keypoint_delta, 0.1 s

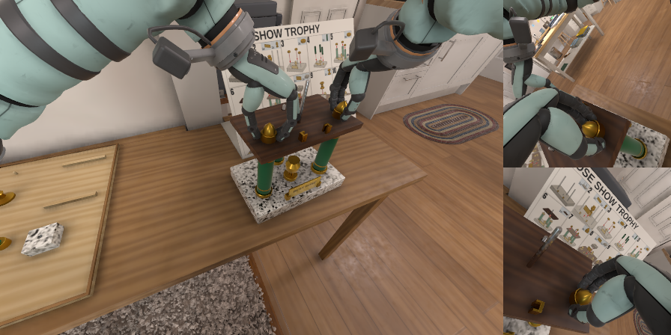R 161 175 301, 1 100 -1, -7 1 100, 21, tips 14 21 104, 20 55 105, 5 55 105. L 27 177 236, -1 100 0, -100 -1 -4, 22, tips 13 -21 104, 20 -56 105, 6 -56 105. Base. Head 0 21. Camera 369, 0 74 67, 100 0 0

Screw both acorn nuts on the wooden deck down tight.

R500501500520499501482499499t499500500i500501500m500503500 L500500499501499481501499518t501501500i500498500m500499500 B500500500
